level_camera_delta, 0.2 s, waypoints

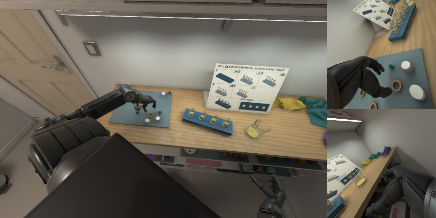R 432 554 58, 2 34 94, 100 0 -2, 81, tips 13 -10 103, 18 89 104, 4 90 105, -11 90 102, -24 88 86. L -87 546 428, 1 100 -1, -82 0 -57, 44, tips 13 -11 104, 20 -67 105, 5 -68 105, -8 -34 56, -18 -33 50. Base. Head 36 52. Camera 1473, 0 79 61, 100 0 0

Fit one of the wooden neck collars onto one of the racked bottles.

R500500500500500500500t500500500m500500500l500500500 L495498493501496500501t500501500i500500500m500500500r500501500l501500500 B500500500
